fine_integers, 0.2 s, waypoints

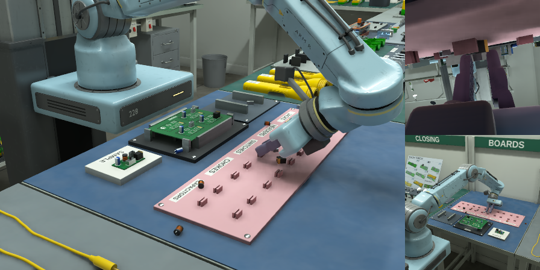R 569 -137 21, -78 0 -63, 0 -100 0, 16. Base. Camera 839 -766 319, -50 78 -38, 84 54 0
56939,-13668,2118,28310,-46,-13571,1560,0,0,0

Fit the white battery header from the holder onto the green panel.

56802,-13662,2362,29274,-101,-11156,1560,5,-5,0
